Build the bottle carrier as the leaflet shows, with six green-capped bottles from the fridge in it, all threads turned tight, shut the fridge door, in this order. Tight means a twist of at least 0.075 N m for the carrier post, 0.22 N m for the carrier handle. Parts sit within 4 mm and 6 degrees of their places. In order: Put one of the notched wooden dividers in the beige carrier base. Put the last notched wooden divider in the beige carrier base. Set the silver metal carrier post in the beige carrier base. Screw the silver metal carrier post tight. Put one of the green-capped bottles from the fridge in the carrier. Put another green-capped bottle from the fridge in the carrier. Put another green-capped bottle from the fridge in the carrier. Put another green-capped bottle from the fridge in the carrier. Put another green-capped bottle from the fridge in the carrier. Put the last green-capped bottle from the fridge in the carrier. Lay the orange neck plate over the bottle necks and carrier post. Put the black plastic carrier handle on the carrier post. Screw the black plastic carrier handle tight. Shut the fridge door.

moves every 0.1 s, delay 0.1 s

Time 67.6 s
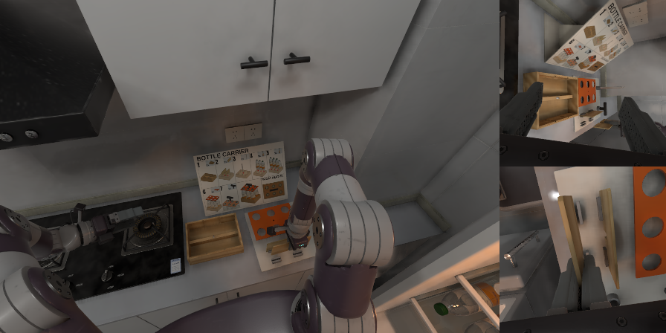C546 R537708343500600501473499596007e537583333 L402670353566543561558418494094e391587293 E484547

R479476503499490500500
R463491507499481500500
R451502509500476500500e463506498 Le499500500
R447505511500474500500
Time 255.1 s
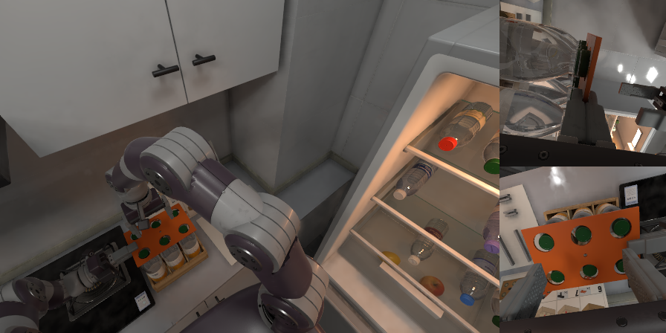C546 R423661342500600501420501440094e471562312 L403683336579499561500400499004e384625277 E464546

hold
L501500499
L501501499
L501503499
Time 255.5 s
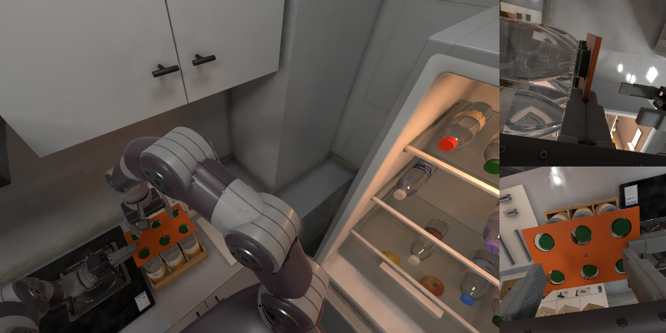C546 R423661342500600501420500440094e471562312 L403684336579499561500400499004e384626276 E464546

L501504499
L502505499
L502504499
L501502500
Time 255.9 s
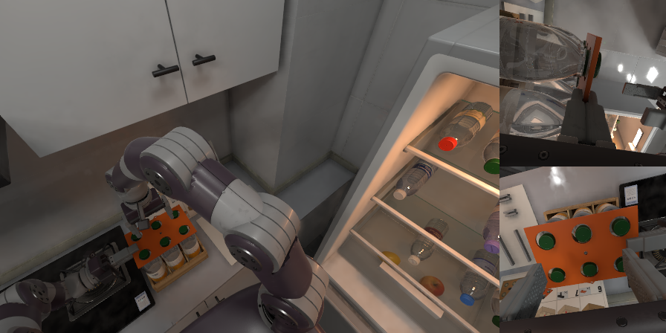C546 R423661342500600501420501440094e471562312 L403686336579499561500400499004e384628276 E464546

L501500500
hold
hold
L501501499
L501504499
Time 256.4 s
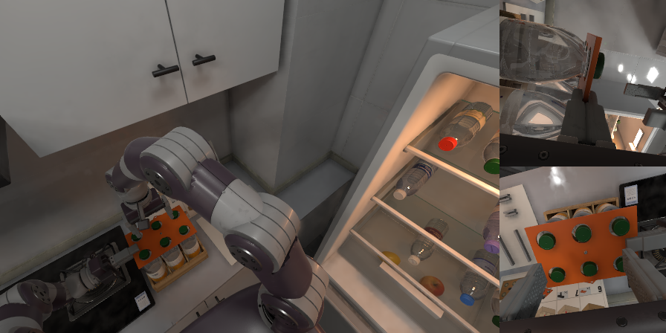C546 R423661342500600501420501440094e471562312 L403687336579499561500400499004e384629276 E464546

L501505499
L502505500
hold
L501500499
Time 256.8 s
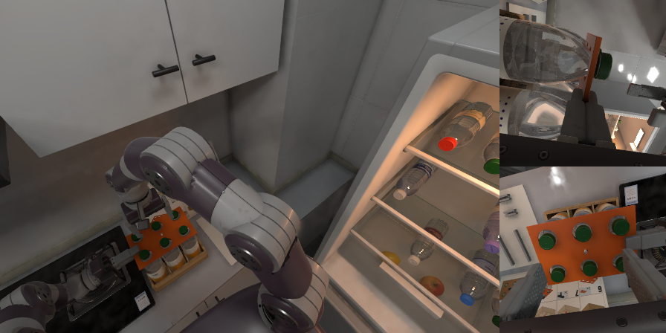C546 R423661342500600501420500440094e471562312 L403689336579499561500400499004e385632276 E464546

L501499499
hold
R503500501500500500496 L501499500500500500513
R512502507
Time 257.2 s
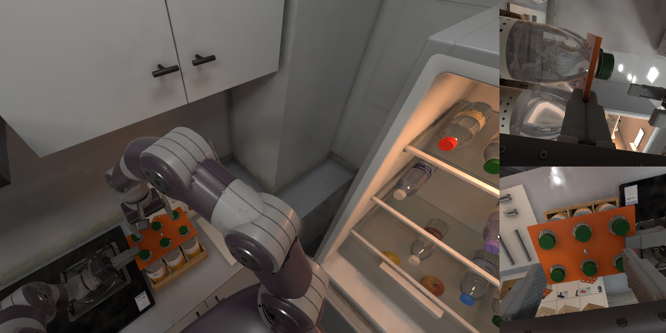C546 R423661342500600501420501440091e471562312 L403689336579499561500400498007e385632276 E464546

R523505515500500500492 L500499498
R533508524 L493499492
R539510529500500500492 L485499486
R542511531 L479499482
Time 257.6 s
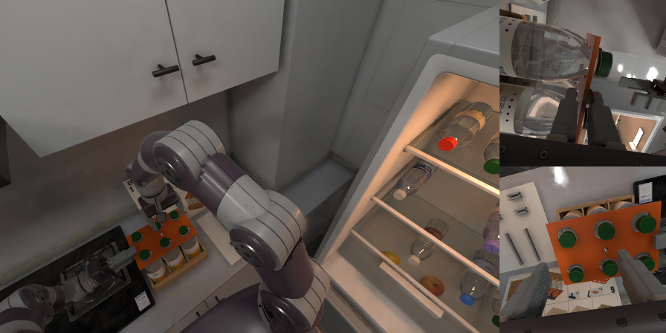C546 R433664350500600500420500440074e475562316 L400689333579499561499400498017e384632275 E464546

R543512531500500500493 L478499481
R544512531 L482497480498496501500
R545513531501500500495 L489494479496492503500
R546515529 L497490479494488504500
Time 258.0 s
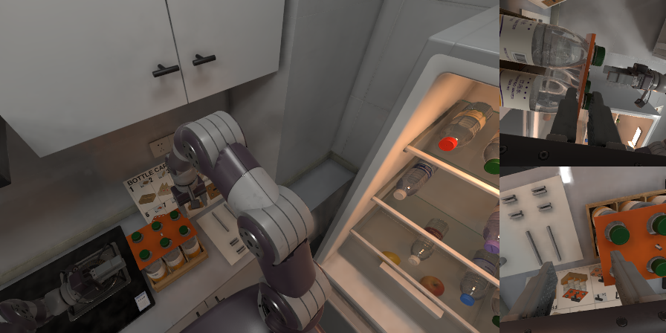C546 R452670364500600500420499440062e483562324 L391689325576501565500400500017e379632268 E464546

R546517526 L503488479493486504516
R546519523 L505488479492486505500
R547522521500499499500 L505488479491486505529
R547524519 L505488479492485505500
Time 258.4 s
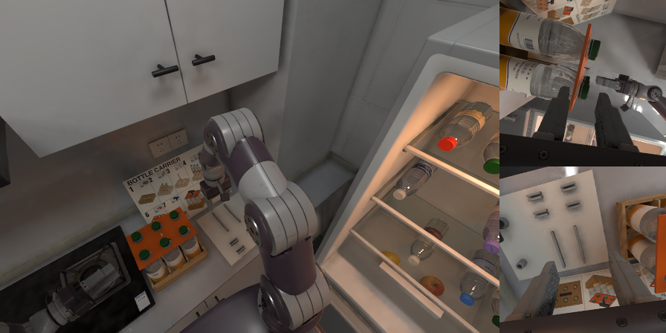C546 R471678375499600500421499439062e491566333 L391684316560513579506401512048e376615261 E464546

R546525517501499500500 L504488479492485505518
R546525516501499500500 L504488479492485505500
R547525515501499499500 L504488478492486504516
R547526515501499499500 L504489479492486504500
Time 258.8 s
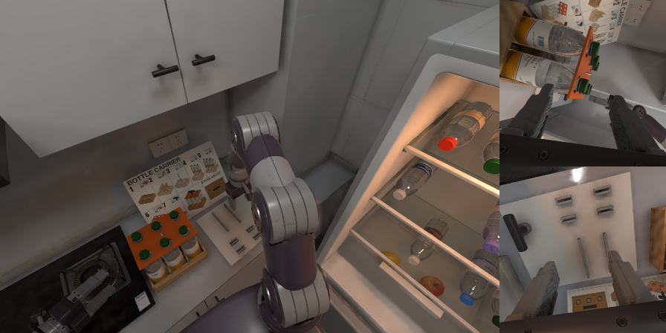C546 R491689382499600499422499438062e500573342 L392680307539526588509404525084e379598252 E464546

R546526515500498500500 L504490481493487504508
R546526516 L503492485495490503500
R546525516501499499500 L502495490496493502500
R544525515501499499500 L501497494
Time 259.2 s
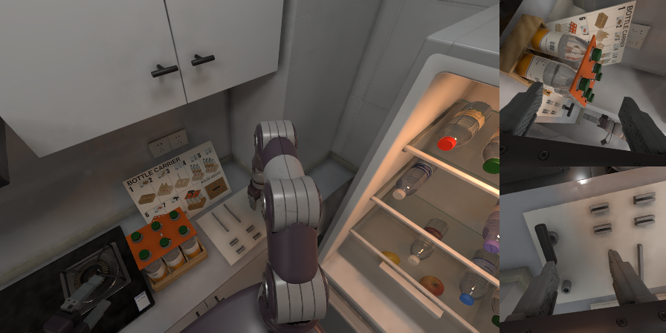C546 R510701389499600499423498436062e512583350 L393676300521536591508407535094e383587246 E464546

R540523513
R532518510501499499500
R523512508
R512505504 L500499499500500500500
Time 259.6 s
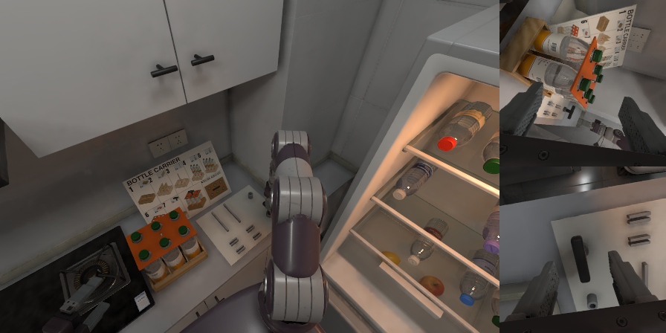C546 R526710394499600499424499435062e522593355 L393676299520537591508407537094e384585245 E464546

hold
hold
R500499499
hold
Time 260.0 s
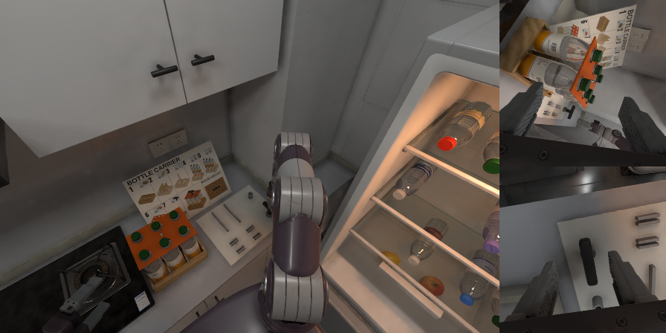C546 R528711394500600500424500435062e524595356 L393675299520538591508407537094e384585245 E464546

hold
L500500499
R499499499 L499500498
hold
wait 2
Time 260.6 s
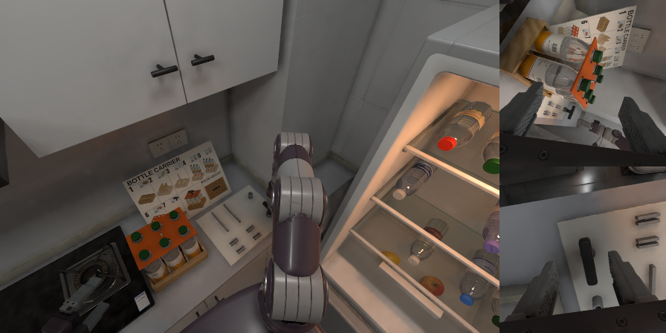C546 R528711395500600500424500435062e524595356 L393676299520538591508407537094e384586245 E464546

R495507504500500500491
R490516508500500500483
R487523510
R487525510
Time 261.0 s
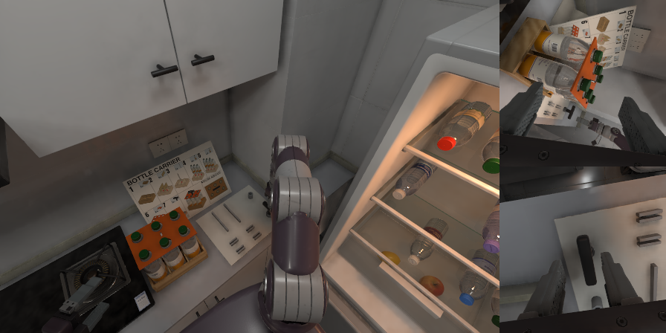C546 R525714397500600500424500435045e522599357 L393676299520538591508407537094e384585245 E464546

R492524506
R496522502
R499520500
R500517499
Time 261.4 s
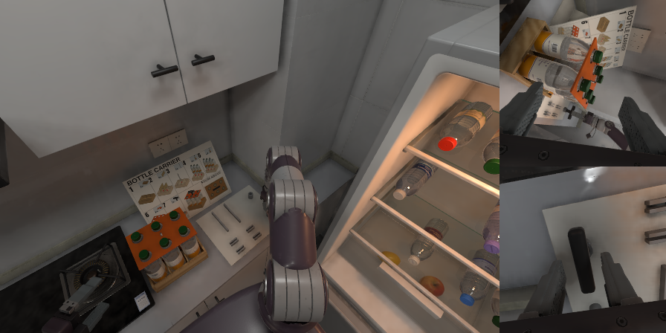C546 R522725399500600499424499435045e520610359 L393676299520538591508407537094e384585244 E464546

R500510499
hold
hold
R500499499500500500460
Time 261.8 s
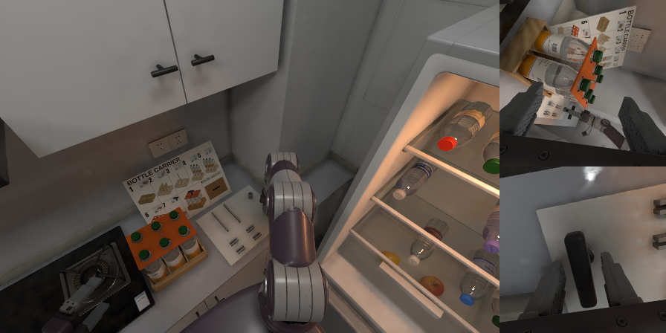C546 R521730400500600500424500435045e520615360 L393676299520538591508407537094e384585244 E464546

R501499499500500500460
R501499499500500500464
R500500498
hold
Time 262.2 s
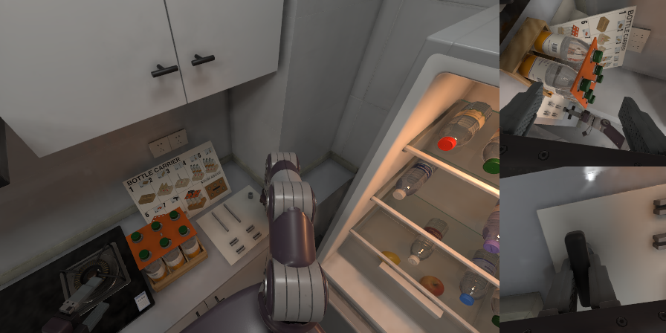C546 R522730400500600500424500435019e520615360 L393676299520538591508407537094e384585245 E464546

hold
R500487499
R499475498500499500500
R492468495500494500500
R482466491500489500500
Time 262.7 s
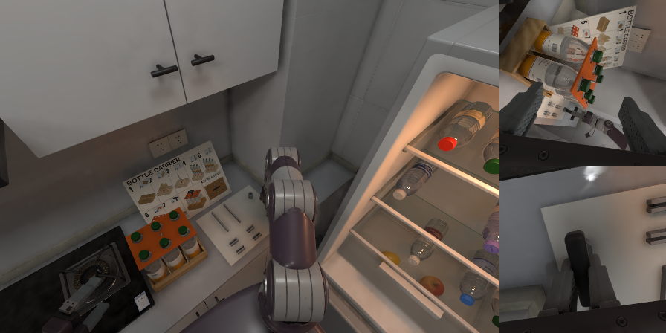C546 R521724399500600500425500434019e520610359 L393676299520538591508407537094e384585244 E464546

R470466487500483500500
R462467485500477500500
R458467483499474500500
R457466483499474501500
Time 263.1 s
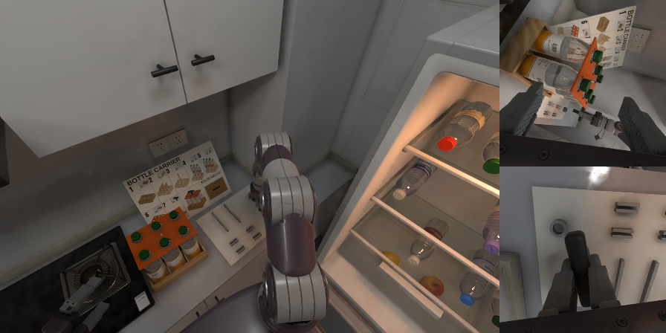C546 R508710394500600501446501416019e512595356 L393676299520538591508407537094e384586245 E464546

R457467482499474501500
R457467482499474500500 L501499499
R457466483500474500500
R457466483500473501500
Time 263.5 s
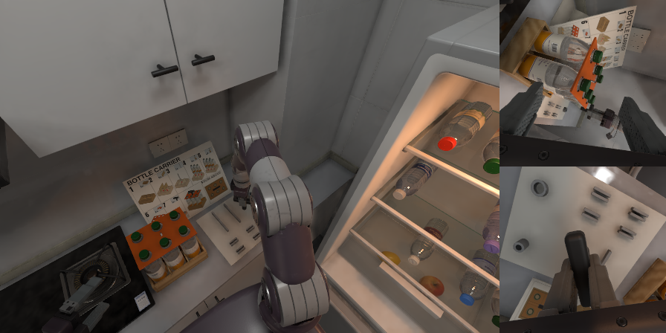C546 R489696387501600500482500402019e501582349 L393676299520538591508407537094e384585245 E464546

R457467483499474501500
R457467483499474500500
R457467483499474500500
R457466483500474501500
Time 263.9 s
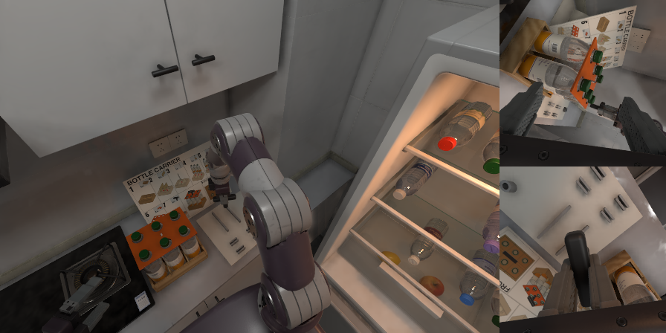C546 R470682380501600500521500402019e492573340 L393676299520538591508407537094e384585245 E464546

R457469482500473501500
R457473480499473500500
R456481476499474500500
R456490471500474500500
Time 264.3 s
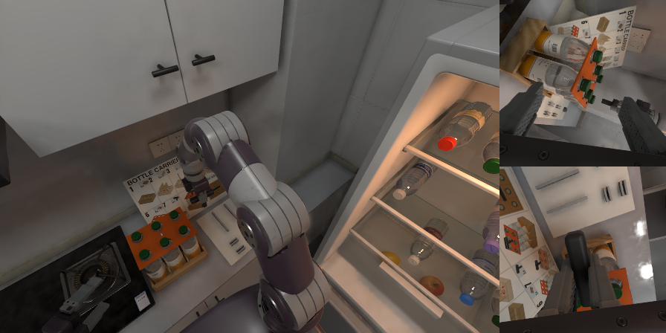C546 R452670373501600500557500418019e484566331 L393676299520537591508407537094e384585245 E464546

R456496467500474501500
R456499466500474501500
R458500467500475501500
R461500468500476501500
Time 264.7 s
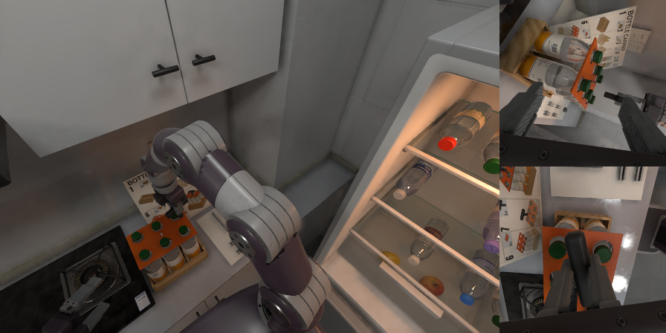C546 R433668359501600501583500445019e475567323 L393676299520538591508407537094e385585245 E464546

R466501473499479501500
R474504479499484500500
R485509487500490500500
R494512495
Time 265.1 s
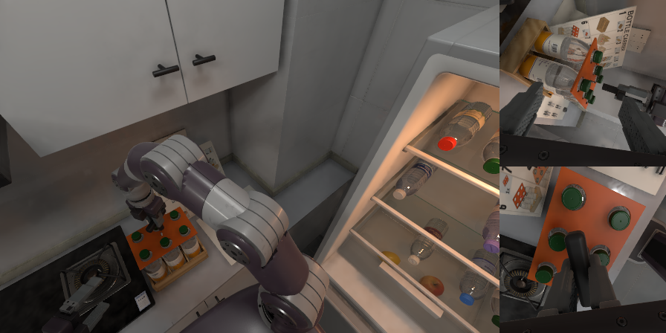C546 R419670349501600500595499469019e467570318 L393676299520537591508407537094e385585245 E464546

R499509499500499501500
hold
hold
hold
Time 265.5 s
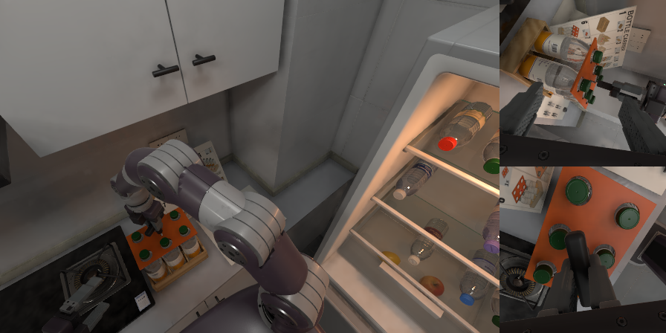C546 R418673348500600500596500471019e464573318 L393676299520537591508407537094e385585245 E464546

hold
hold
R502499500
R503499500
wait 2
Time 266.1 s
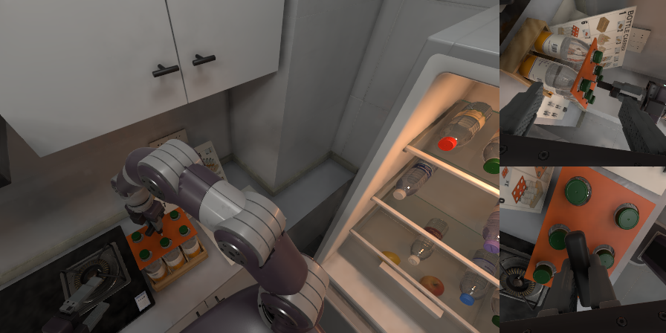C546 R419673348500600500596500471019e465572318 L393676299520537591508407537094e385585245 E464546

hold
R501504501
R501509502
R502510501500500501500
R502509500
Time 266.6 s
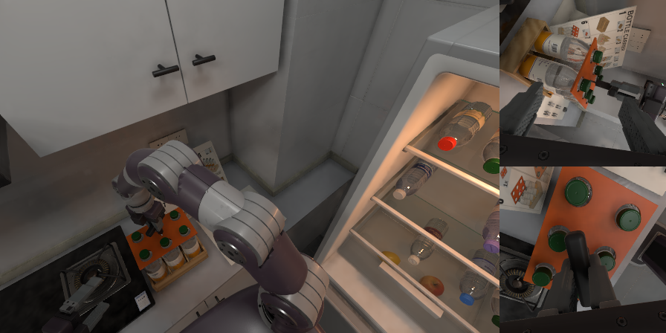C546 R418675349500600500596500471019e464574319 L393676299520537591508407537094e385585245 E464546

R502508500
R502509500
R502510500
R502510500499504500500
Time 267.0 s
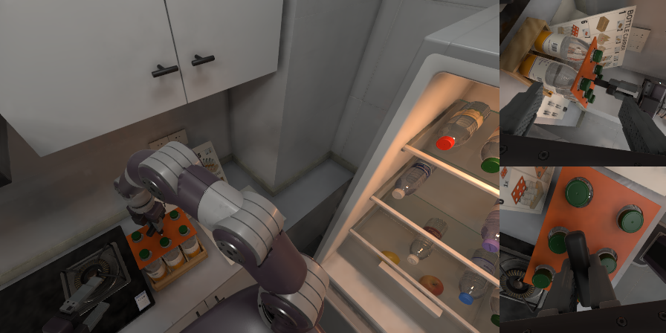C546 R418676350499600501596501471019e463575320 L392676300520537591508407536094e384586246 E464546

R502511500499523500500
R502511499500544500500
R502511499500554500500
R502511499499556500500
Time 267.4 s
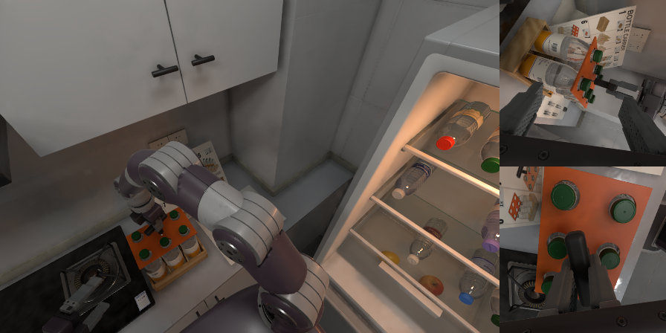C546 R418676350499600501581501442019e463575320 L392676300520537591508407536094e384586246 E464546

R502511499499556500500
R502511499499557501500
R502511499499557501500
R501511499499552501500
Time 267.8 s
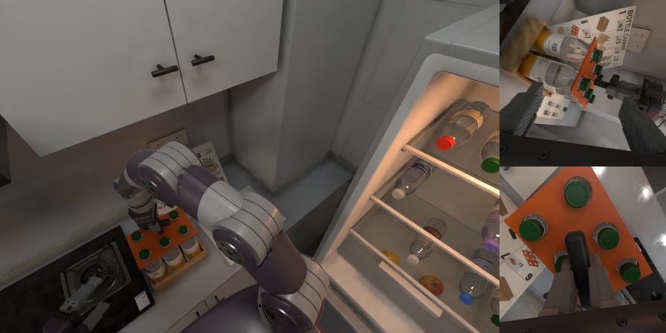C546 R418676350500600501511501401019e463574320 L392676300520537591508407536094e384586246 E464546

R501511499499533500500
hold
hold
hold
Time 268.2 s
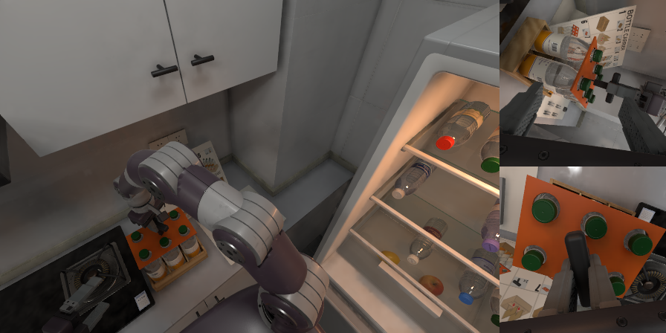C546 R418676350500600501463501407019e463575320 L392676300520537591508407536094e384586246 E464546

R500506499
R500501498
R500500498
hold
hold
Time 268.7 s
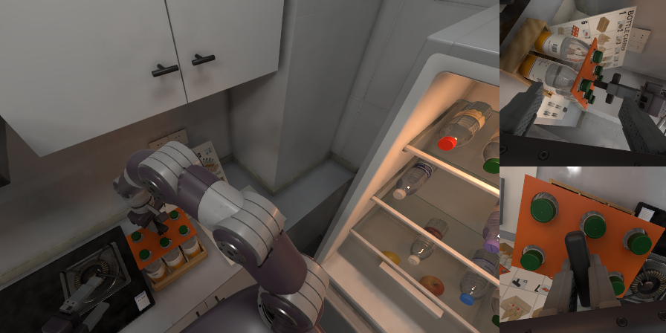C546 R418676349500600500462500407019e464574319 L393676299520538591508407537094e385585245 E464546

hold
hold
R502499499499477500500
R502499499499454500500
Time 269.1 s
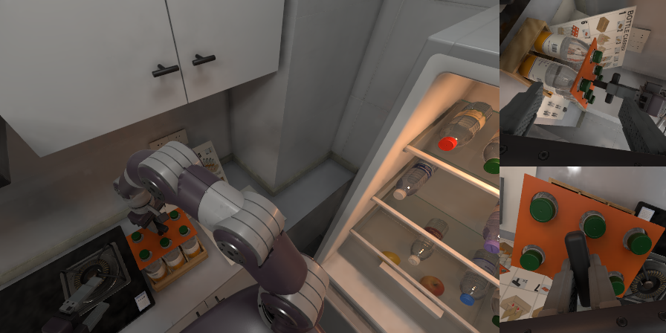C546 R418676348500600501462500407019e464574318 L393676299520537591508407537094e385585245 E464546

R501499499500446500500
R501499499500445500500
R502499499500445500500
R502499500500445500500
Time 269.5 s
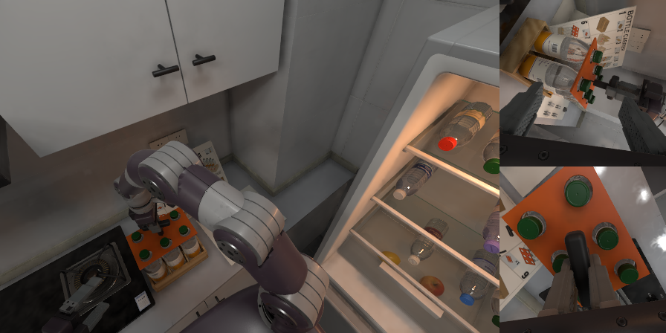C546 R418676348500600500536500407019e464574319 L393676299520537591508407537094e385585245 E464546

R501499500501445500500
R501499500501448500500
R502500500500468500500
R502500500500489500500
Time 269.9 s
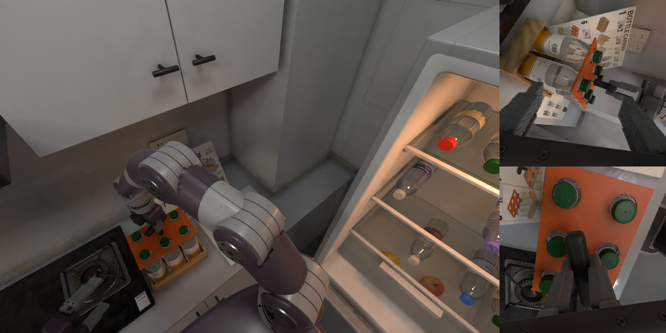C546 R418676348500600500592500461019e464574319 L393676299520537591508407537094e385585245 E464546

hold
hold
R502500500500499500500
R502501501
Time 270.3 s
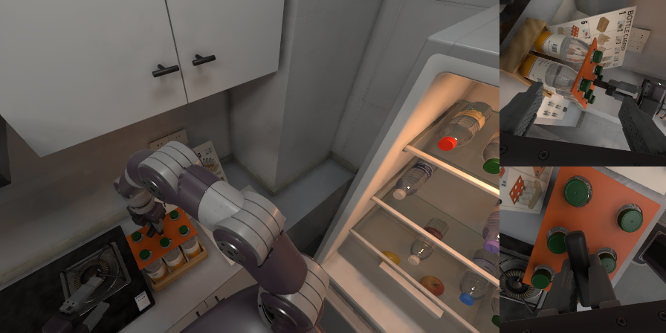C546 R418676348500600500596500471019e464574319 L393676299520537591508407537094e385585245 E464546

R502503501
R501504500
R501504500
hold
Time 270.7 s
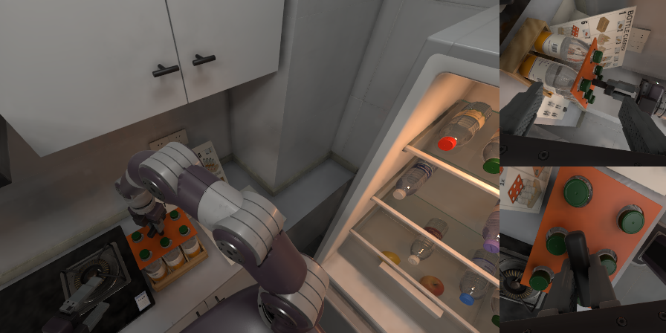C546 R419678349500600500596500472019e464575320 L393676299520537591508407537094e385585245 E464546

R502501501
R502501501501504500500
R501501501501523500500
R501501501501544500500
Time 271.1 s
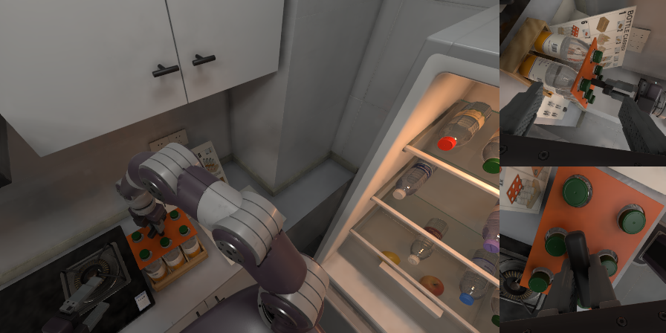C546 R418679349500600500595500470019e463576320 L393676300520537591508407537094e385586245 E464546

R502501501501554500500
R502501501501556500500
R502501501501556500500
R502501500501556500500
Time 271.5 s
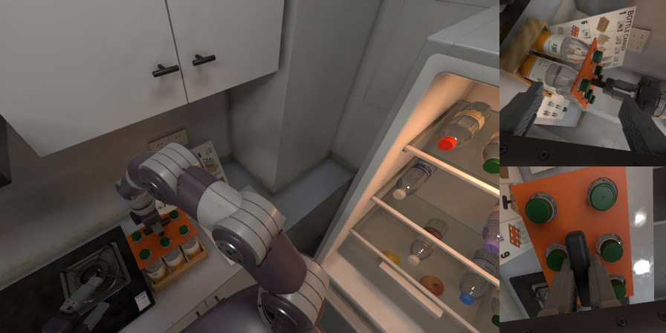C546 R418679349500600500551500414019e463576320 L393676300520537591508407537094e385586245 E464546

R502501500501556500500
R503501500501552500500
R503501500501533500500
hold
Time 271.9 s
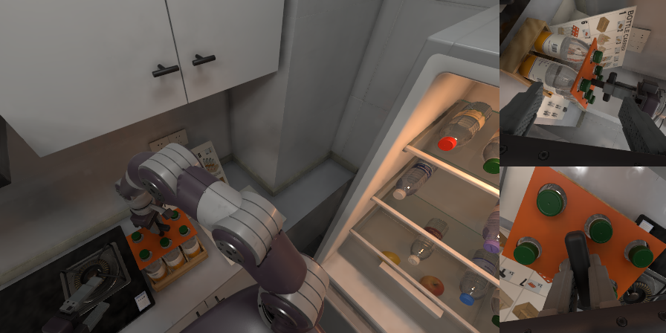C546 R418679349500600500473500404019e463576319 L393676299520537591508407537094e385586245 E464546

R502501499501502500500
hold
R502501499500501500540
R502501499500500500540
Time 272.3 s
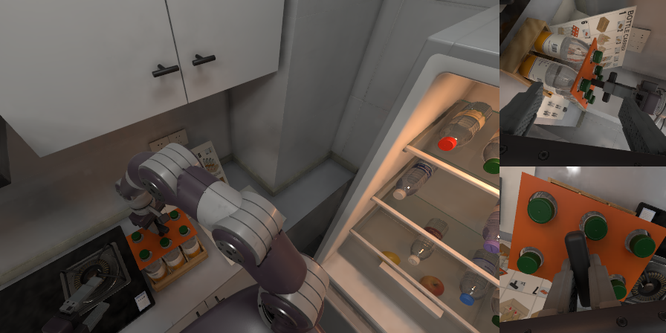C546 R418679349500600500463500407019e463576319 L393676299520537591508407537094e385585245 E464546

R503501499501500500540
R502499500501500500540
R501499500500500500535
R501499500
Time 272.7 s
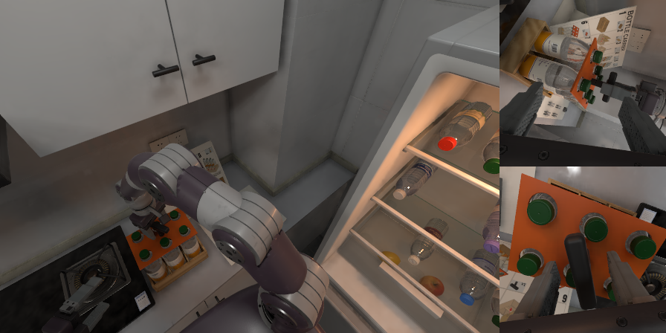C546 R419679349500600500463500407059e463576319 L393676299520537591508407537094e385585245 E464546

hold
hold
R500499501
R494497509500497500500
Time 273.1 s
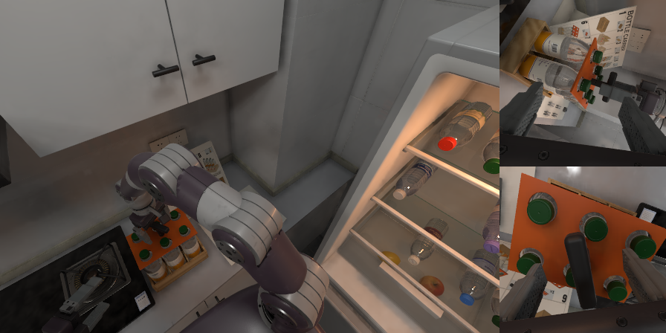C546 R418679349500600500463500407094e463576319 L393676299520537591508407537094e385585245 E464546

R487495518500494500500
R487495524500492500500
R492496528500491501500
R498497531501490501500
